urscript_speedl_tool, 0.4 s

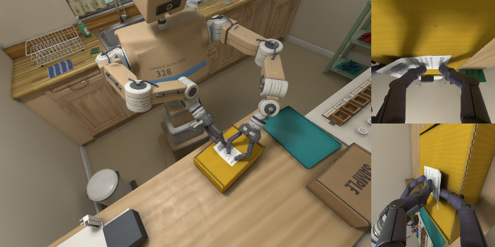R 81 649 372, 54 52 -65, -34 85 40, 18, tips 0 -16 146, 0 19 147. L 129 664 316, -55 70 -46, 64 0 -77, 23, tips 0 19 146, 0 -20 147. Base. Camera 1609, -9 80 60, 99 12 0

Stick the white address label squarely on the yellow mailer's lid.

speedl(in_tool([0.010, 0.012, -0.029, 0.00, 0.00, 0.00]), a=5) # right
rq_move(221) # right
set_thumb([0.000, 0.000, 0.000]) # right
set_index([0.000, -0.003, -0.002]) # right
speedl(in_tool([0.000, 0.000, 0.000, 0.00, 0.00, 0.00]), a=5) # left
rq_move(201) # left
set_thumb([0.000, 0.003, 0.000]) # left
set_index([0.000, 0.000, 0.000]) # left
set_base([0.000, 0.000, 0.000])
